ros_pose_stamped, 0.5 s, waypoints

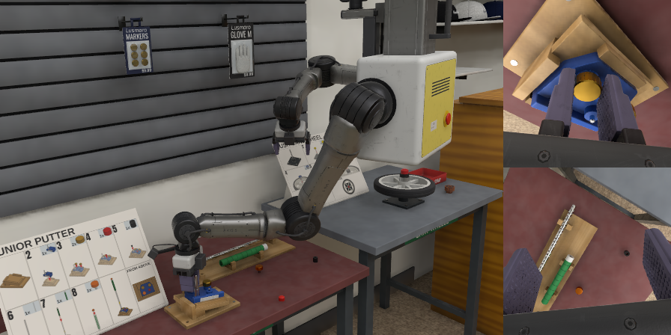R 397 -28 372, 19 -43 -88, -91 -41 0, 94. L 437 467 79, 0 0 -100, 33 -95 0, 24. Base. Camera -487 1378 774, 58 -77 -27, -80 -59 -4
right_pose: {position: {x: 0.3974, y: -0.0280, z: 0.3720}, orientation: {x: 0.815, y: -0.527, z: 0.203, w: 0.133}}
right_gripper: {position: 0.0940}
left_pose: {position: {x: 0.4367, y: 0.4666, z: 0.0792}, orientation: {x: -0.986, y: -0.165, z: -0.001, w: 0.001}}
left_gripper: {position: 0.0239}
base: {forward: 0.0000, left: 0.0000, turn_left: 0.000}

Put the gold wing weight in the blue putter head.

right_pose: {position: {x: 0.3971, y: -0.0277, z: 0.3720}, orientation: {x: 0.815, y: -0.527, z: 0.203, w: 0.133}}
left_pose: {position: {x: 0.4359, y: 0.4682, z: 0.0781}, orientation: {x: -0.908, y: 0.419, z: -0.001, w: -0.001}}
left_gripper: {position: 0.0180}
base: {forward: 0.0000, left: -0.0001, turn_left: 0.000}
